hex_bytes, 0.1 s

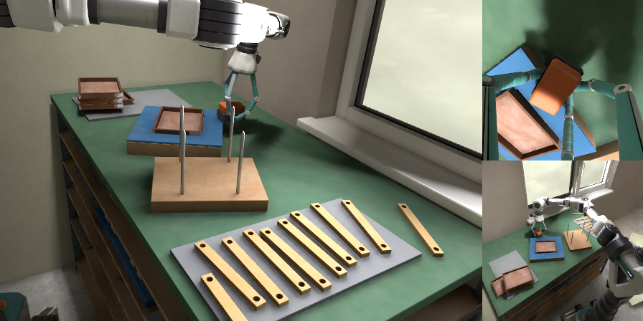R 8 433 1185, -12 99 3, 49 8 -87, 37, tips 0 -40 198, 7 16 194, -4 16 194. Base. Camera 1290, 4 44 90, 100 -8 0

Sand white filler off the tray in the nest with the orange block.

7D37B07BE7F97FC7C8DFA800800800800800800800800800800800800
